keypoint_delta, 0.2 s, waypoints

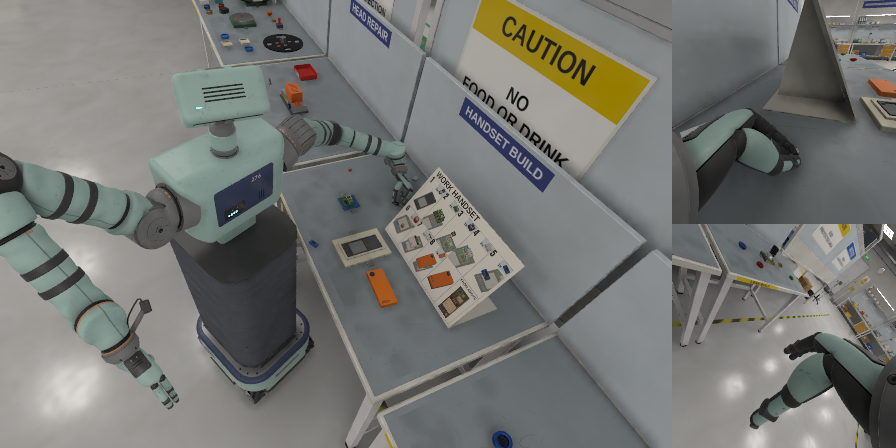R -304 832 259, 0 100 0, 74 0 -67, 81, tips 13 -10 103, 18 89 104, 3 90 105. L 326 1030 1028, -37 71 -60, -85 0 53, 4, tips 13 -27 105, 14 -50 106, 5 -37 58. Base. Camera 1041, 6 75 66, 100 -8 0

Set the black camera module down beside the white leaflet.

R500500500 L500500500504500498496500502t500501500i500501500m500500501 B500500500
